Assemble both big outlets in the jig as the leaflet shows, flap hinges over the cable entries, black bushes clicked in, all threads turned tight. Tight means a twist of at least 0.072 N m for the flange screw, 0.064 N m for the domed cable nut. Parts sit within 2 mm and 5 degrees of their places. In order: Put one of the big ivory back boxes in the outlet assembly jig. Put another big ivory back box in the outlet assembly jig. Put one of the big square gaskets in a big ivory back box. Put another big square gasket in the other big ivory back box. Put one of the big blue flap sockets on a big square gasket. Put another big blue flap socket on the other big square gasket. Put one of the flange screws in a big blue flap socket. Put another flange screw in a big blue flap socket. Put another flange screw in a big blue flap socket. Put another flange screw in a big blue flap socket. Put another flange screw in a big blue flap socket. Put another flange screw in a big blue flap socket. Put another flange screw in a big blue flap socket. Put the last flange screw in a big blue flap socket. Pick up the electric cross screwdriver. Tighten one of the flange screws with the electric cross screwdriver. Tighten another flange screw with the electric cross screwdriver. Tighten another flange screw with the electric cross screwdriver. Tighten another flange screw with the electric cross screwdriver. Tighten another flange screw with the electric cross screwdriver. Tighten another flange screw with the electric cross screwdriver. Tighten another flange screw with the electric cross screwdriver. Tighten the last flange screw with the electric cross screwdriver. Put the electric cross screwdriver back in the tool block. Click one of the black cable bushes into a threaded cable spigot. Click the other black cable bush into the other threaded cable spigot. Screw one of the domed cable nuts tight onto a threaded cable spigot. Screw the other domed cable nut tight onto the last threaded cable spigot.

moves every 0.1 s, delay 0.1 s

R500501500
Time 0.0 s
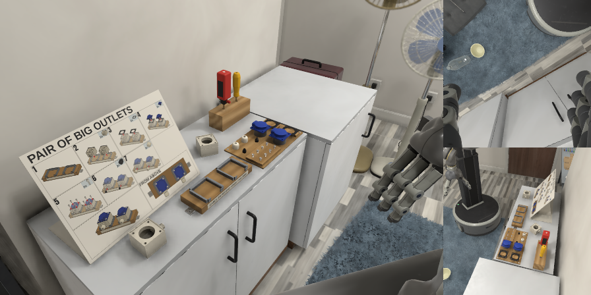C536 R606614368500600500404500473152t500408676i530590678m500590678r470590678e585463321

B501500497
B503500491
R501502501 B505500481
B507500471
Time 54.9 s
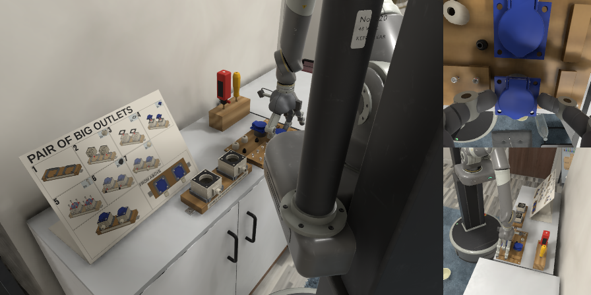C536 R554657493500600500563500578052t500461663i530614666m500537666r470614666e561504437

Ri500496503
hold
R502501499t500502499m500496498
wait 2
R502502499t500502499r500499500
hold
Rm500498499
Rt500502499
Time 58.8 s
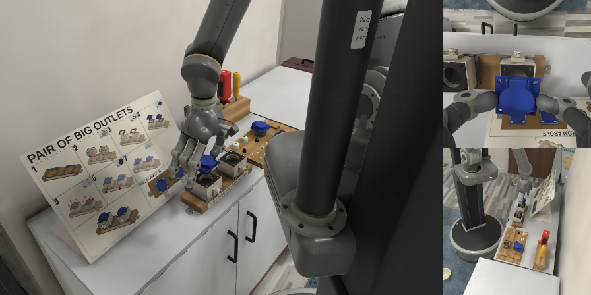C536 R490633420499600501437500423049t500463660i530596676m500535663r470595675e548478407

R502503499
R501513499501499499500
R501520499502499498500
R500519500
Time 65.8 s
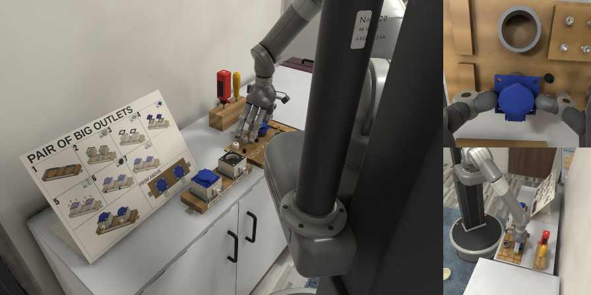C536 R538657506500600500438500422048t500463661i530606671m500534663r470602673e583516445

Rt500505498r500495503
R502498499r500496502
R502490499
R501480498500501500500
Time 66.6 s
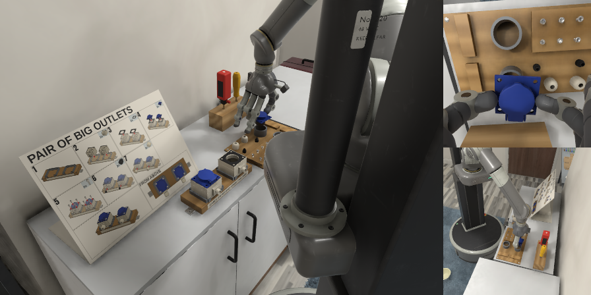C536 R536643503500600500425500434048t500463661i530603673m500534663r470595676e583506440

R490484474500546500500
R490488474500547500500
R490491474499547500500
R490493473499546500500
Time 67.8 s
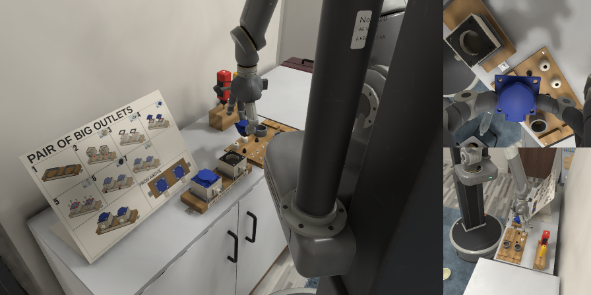C536 R520633467501600499487501599048t500463661i530603673m500534663r470595676e554482415

R488500467499546500500
R486501464499543500500
R485501464500532500500
R487501467500519500500
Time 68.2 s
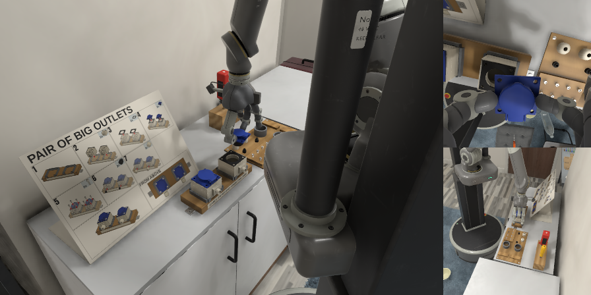C536 R513633452501600499552501585048t500463661i530603673m500534663r470595676e544478405

R494501480500508500500
hold
hold
R501500500
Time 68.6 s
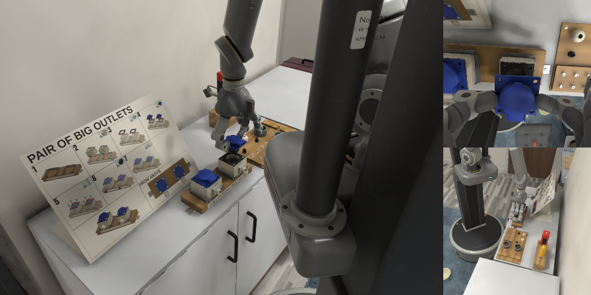C536 R510633445501600499562500579048t500463661i530603673m500534663r470595676e540477399

hold
R501507499500501501500
R500518500501501501500
R500522500501501501500
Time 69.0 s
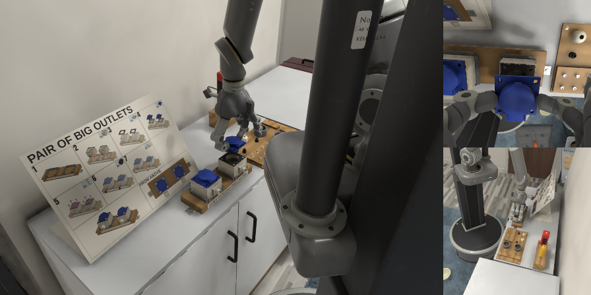C536 R510635445500600499562500578048t500463661i530603673m500534663r470595676e540477400

R500518499
R502515499
R503517499
R502516499
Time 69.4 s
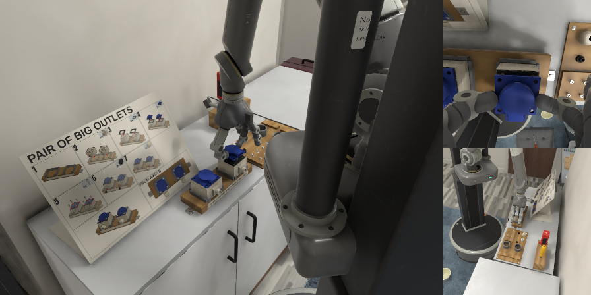C536 R509643445500600500563500578048t500463661i530603673m500534663r470595676e536482405

R501513499
R502507499
R502503499501500500500
hold
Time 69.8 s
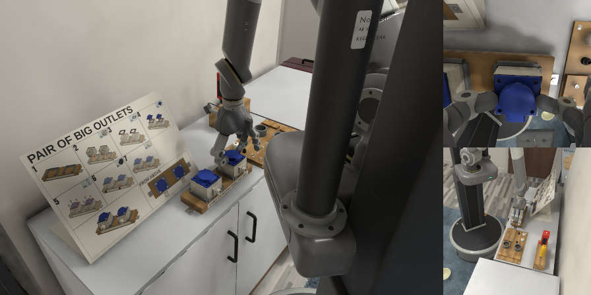C536 R509647445500600500563500578049t500463661i530603673m500534663r470595676e535485408

hold
hold
Rt500502499i500503499m500496499
R502501499t500501500i500501500m500499500
R502498499t500499501m500502502
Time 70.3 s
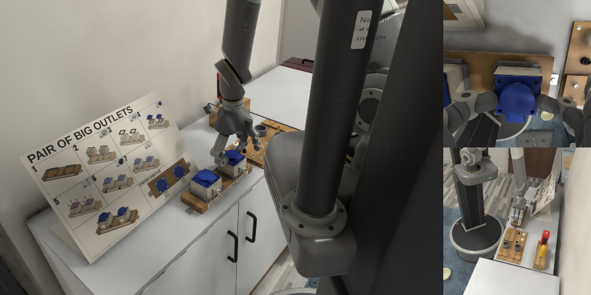C536 R509647445500600501563499578049t500463661i530603673m500535663r470595676e534485408

R502493499t500498504m500502504
R502484499t500498503i500502499m500502503r500504498
R503480501500501500500t500501499i500522483m500497495r500530481
R511489511500504500500t500513494m500490494
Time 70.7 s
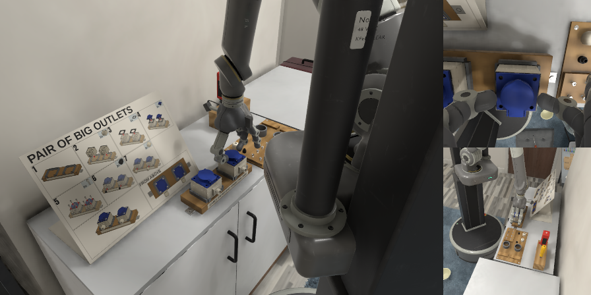C536 R509643445500600501563499578053t500461663i530603674m500537666r470595676e535483405

R521501522499509500500m500490496
R530508533499522501500t500509496m500490499
R535508539500534501500m500489499e492523526
R538510541500541501500m500495500e490527527
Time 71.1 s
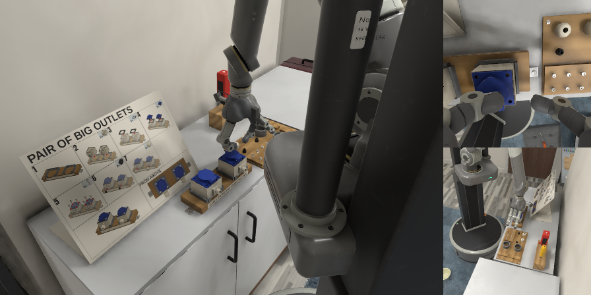C536 R517641454500600500576499565031t500472658i530624658m500526660r470624658e539483408

R539513542500543500500t500506501m500495500e486531527
R537517540500541500500t500504500m500497500e483534527
R533518537500537501500t500504500e482535525
R528515530501525501500t500504500e484532521
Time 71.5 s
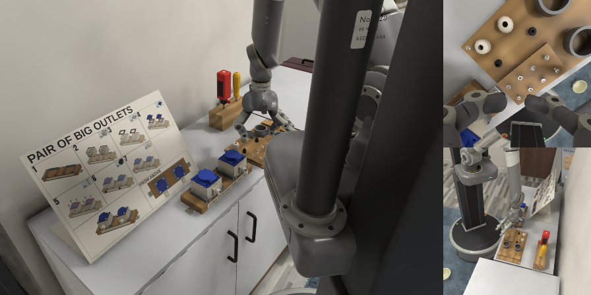C536 R533647473500600499600500507020t500476658i530624657m500519660r470624657e542491420

R522511522501512500500t500499500e485527515
R513506511501504500500t500501499i500498502m500496499r500499501e484520508
Rt500502500i500501500m500499500r500500499e481514502
Rt500502499i500500501m500498499r500499500
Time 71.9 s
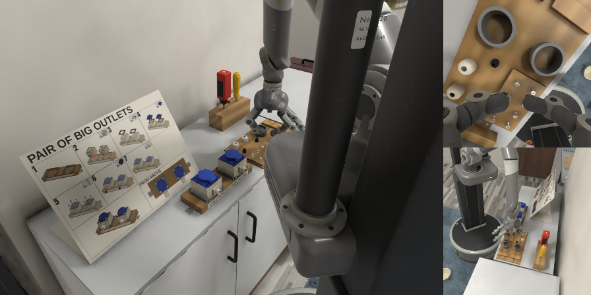C536 R542652483500600499598500481016t500477658i530624657m500517660r470624657e544498427

R501501498500500500500t500502500i500500499m500502500r500502498
R502501499r500503497
Ri500501499m500502501r500503497
Rt500501500r500505496
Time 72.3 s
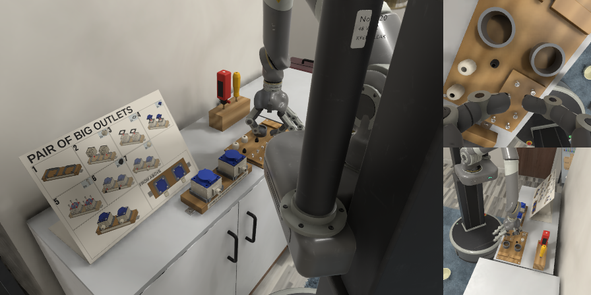C536 R542651483500600500598500481014t500479658i530623657m500517659r470621660e544498427

Rr500503497
hold
R502502499r500505496
Rr500503497
hold
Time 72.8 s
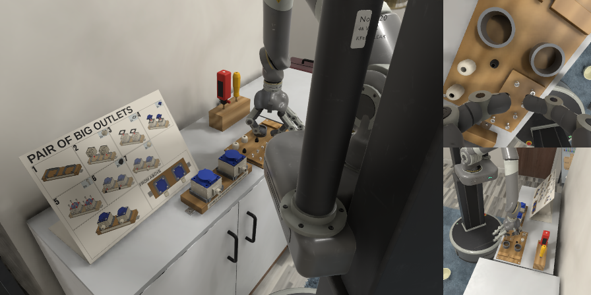C536 R542652483500600500598500481014t500480658i530625657m500518660r470621661e544498427

Rr500505496
Rr500505496
R502508499
R503520500r500503497
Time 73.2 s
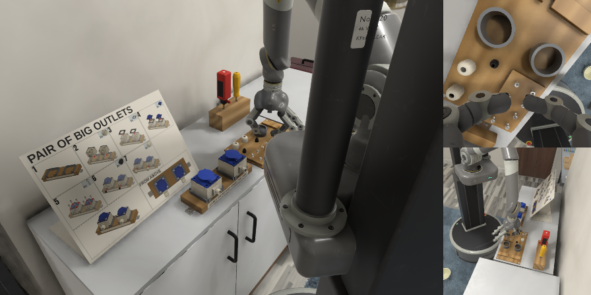C536 R542652483500600500598500481014t500480658i530625657m500518660r470623659e544498427

R503525500
R502521499
R501513499501500500500
hold
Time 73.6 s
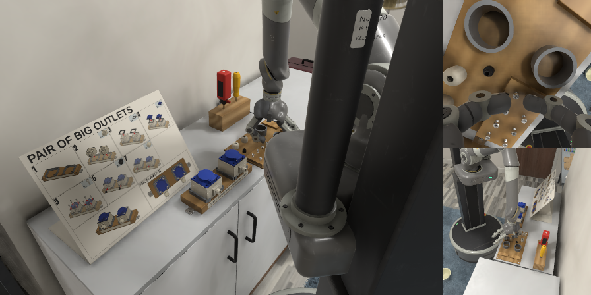C536 R542661483500600499598500482014t500480658i530625657m500518660r470625657e544504432

hold
hold
Rt500505500m500495500
hold
Rm500495500
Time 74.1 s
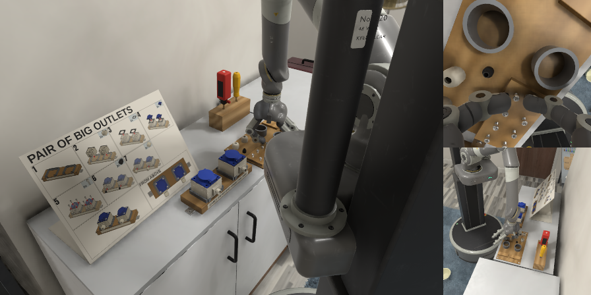C536 R542661483500600500598500482013t500481658i530625657m500517660r470625657e543505432

Rt500504500m500495500
Rm500495500
Rt500504500m500495500
Rt500500499m500498499
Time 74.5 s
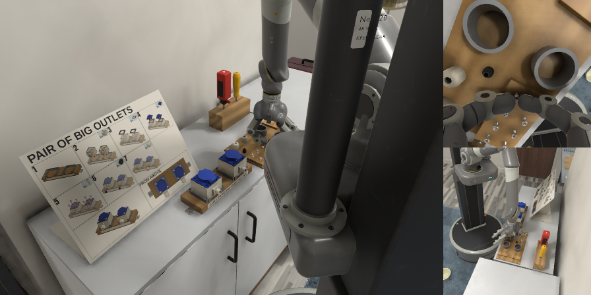C536 R542661484500600500598500482002t500486658i530625657m500511660r470625657e543505432

Rt500502498i500495504m500496497r500495505
R502496498i500493506r500493506
R501484498t500504498i500492506m500495497r500493506
R496470491i500492506r500492506
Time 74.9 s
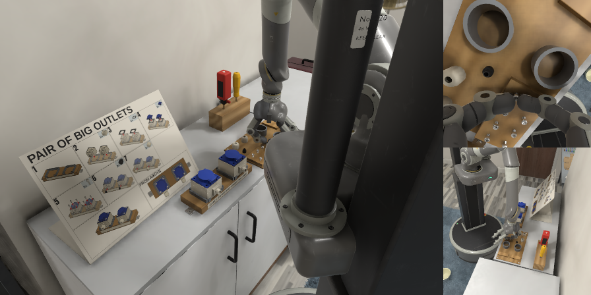C536 R542661483500600500598500481002t500485658i530621660m500510660r470621660e543504432

R487460478i500492506r500492506
R478459467i500492505r500492506
R470465457i500492505r500492505
R466473450i500492505
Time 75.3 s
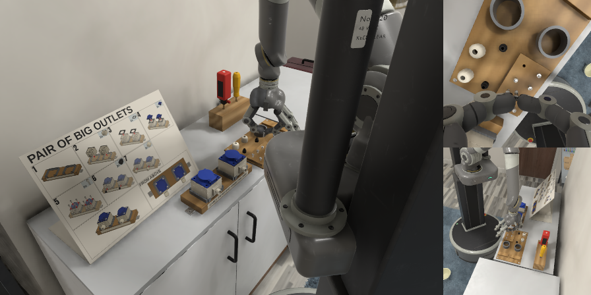C536 R536644475500600501598500481002t500485658i530611667m500510660r470612667e540490419

R464480446
R463486445i500494504r500495503
R463490445
R463494445e471500465
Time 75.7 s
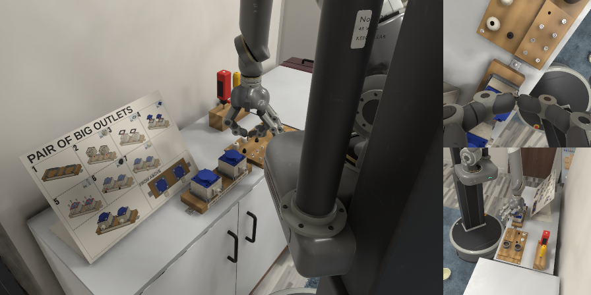C536 R520634452500600501598500481002t500485658i530603672m500510660r470605671e534479398

R463497445
R463503445
R462509445
R468516453
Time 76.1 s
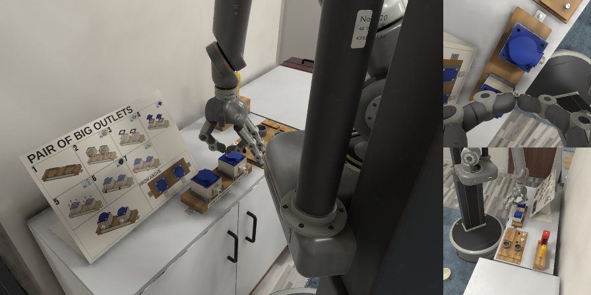C536 R503632428500600501598500481002t500485658i530601674m500510660r470602673e529475382

R478524466
R488522480
R496511492
hold
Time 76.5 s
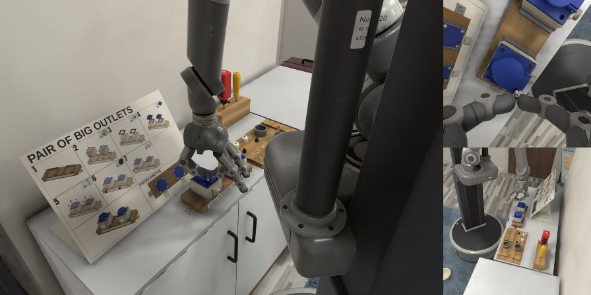C536 R492641413501600501598499481002t500485658i530601674m500510660r470602673e520480376

hold
hold
R500503499
R500505498
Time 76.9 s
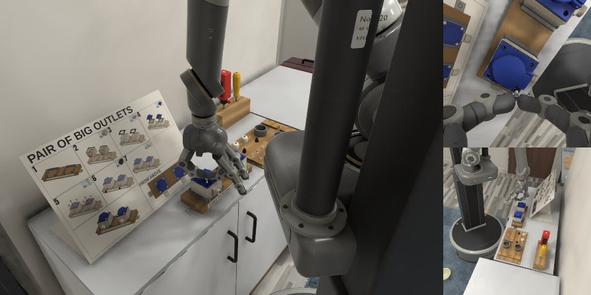C536 R491641412500600500598500481002t500485658i530601674m500510660r470602673e520480376

R501506498
R501507499
R502507499
R502506499
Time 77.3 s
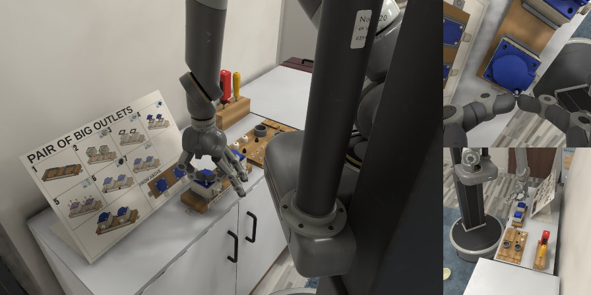C536 R491643412500600500598500482002t500485658i530601674m500510660r470602673e518481377

R501504499
hold
hold
hold
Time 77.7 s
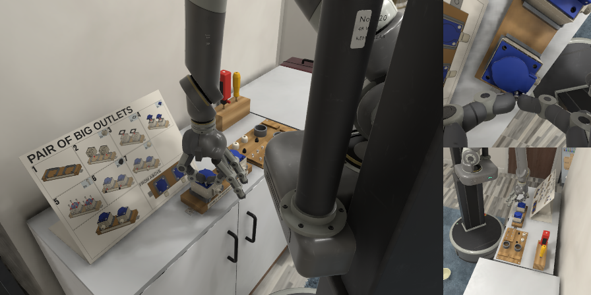C536 R491644412500600500598500482002t500485658i530601674m500510660r470602673e518482378

R502503499
R502505498t500503498m500496498r500499500
Rt500501499m500499499
R502503499t500499500m500501500r500501500
Rt500497500m500502500r500501500
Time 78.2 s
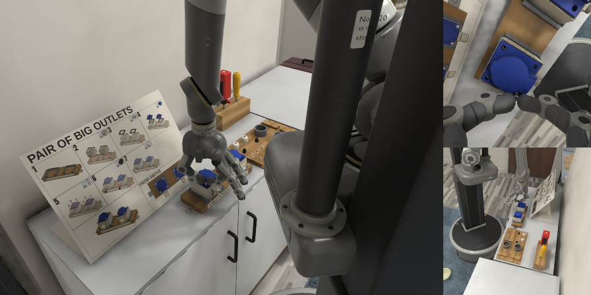C536 R491645412500600500598500482002t500485658i530601674m500510660r470601673e517482379

Rt500496500m500504500
Rt500495500i500507496m500507500r500506496
Ri500515490r500513491
Rt500498500i500516489r500515490
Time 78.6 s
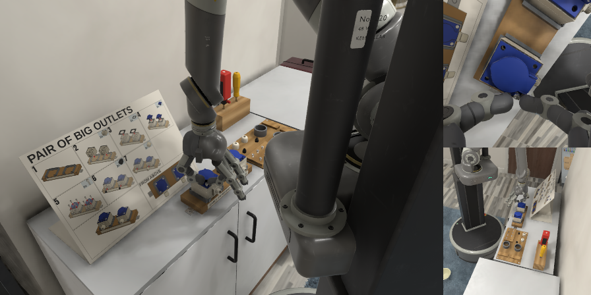C536 R491645412500600500598500482009t500482658i530602673m500514660r470603673e517483379

Ri500515489m500501500r500515489
Ri500510493r500510492
R502500499i500507494r500506495
R504493502r500503497
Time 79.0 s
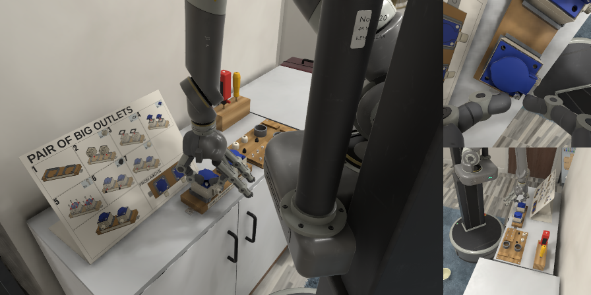C536 R491645412500600500598500482014t500480658i530621660m500517660r470621660e517482379

R509485507i500501499r500502498
R520485520i500503497
R531490533i500503497
R539495543i500505496
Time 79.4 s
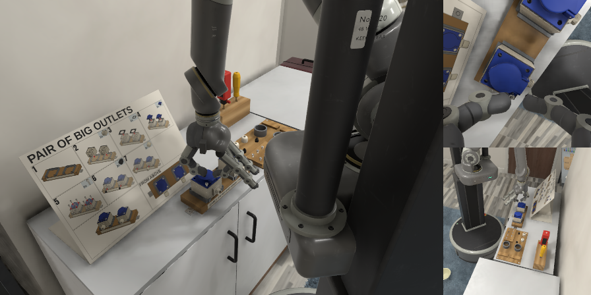C536 R495640416500600501598500482014t500480658i530621661m500517660r470624657e522479379

R542499547
R542503547i500505496
R543506546i500504496
R543509547i500502498
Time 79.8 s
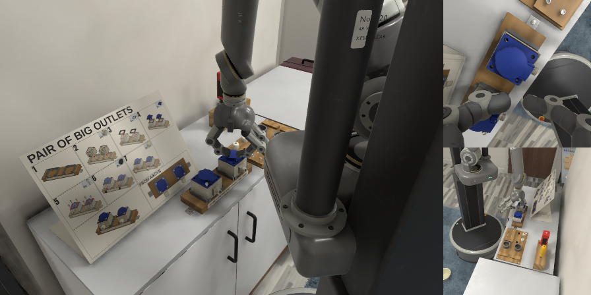C536 R512639437500600500598500482014t500480658i530623659m500517660r470624657e531479394

R543511546
R542513545
R541516545500500501500
R541521544
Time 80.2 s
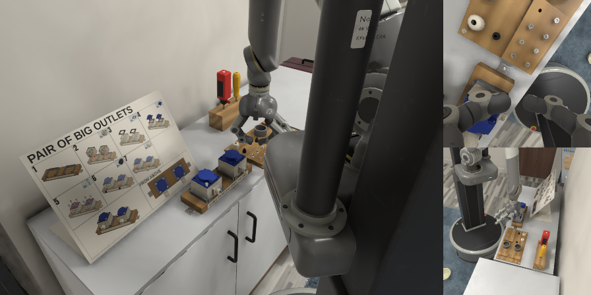C536 R530643458500600500598500482014t500480658i530625657m500517660r470624657e539484410

R539526542
R530530532
R520532520e492538528
R510527510e486532518
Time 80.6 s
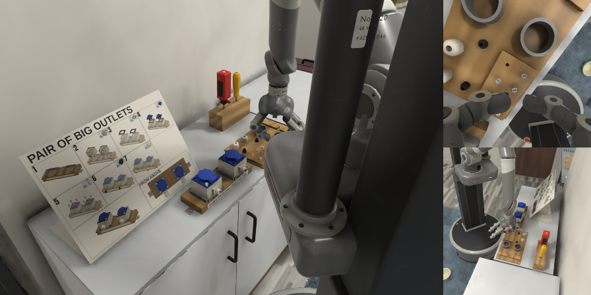C536 R546654476499600499598500482014t500480658i530625657m500517660r470624657e548496428

R504519502e480524509
R501510498e478516503
hold
hold
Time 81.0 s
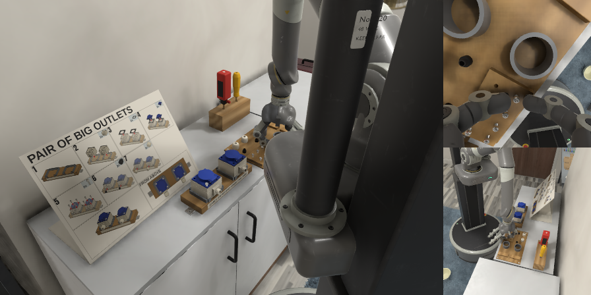C536 R548662479499600499598500482014t500480658i530625657m500517660r470624657e550503434

hold
R503500498
R503499497t500504500m500496500
Rt500505500m500495500
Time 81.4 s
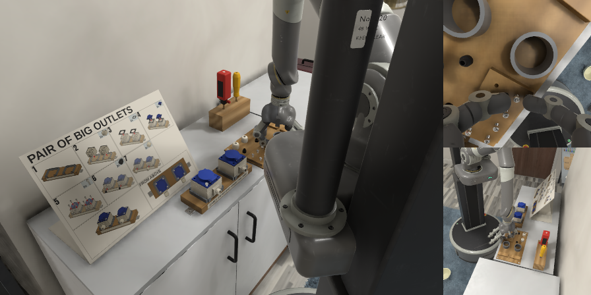C536 R548662479500600500598500482014t500480658i530625657m500517660r470624657e550503434

Rt500505500m500495500
Rt500504500m500495500
Rt500504500m500495500
Rt500504500m500495500
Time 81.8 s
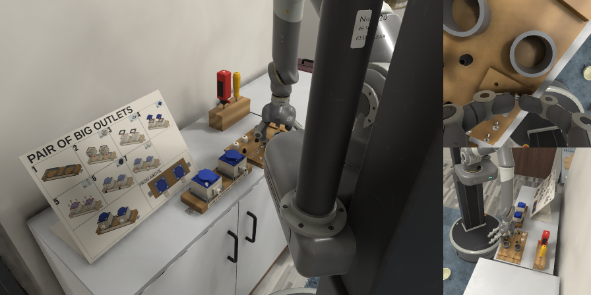C536 R548661478500600500598500482003t500485658i530625657m500511660r470624657e550502433

Rt500500499i500499501m500498499
Rt500501498i500494505m500496497r500495505
R502500498i500493506m500495496r500493506
R502490498t500504498i500493506m500495497r500493506
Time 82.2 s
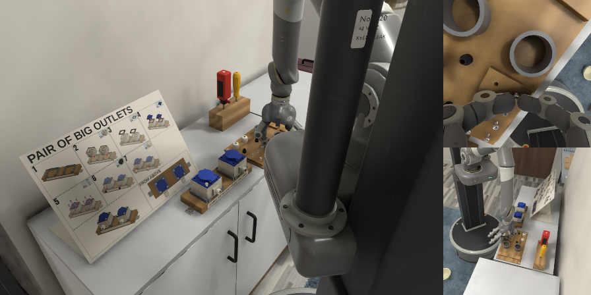C536 R548661478500600500598500482002t500485658i530622659m500510660r470623659e550502433

R498478496i500492506m500495498r500492506
R486468486i500492506r500492506
R472463475i500492506r500492506
R461467465i500492505r500492505
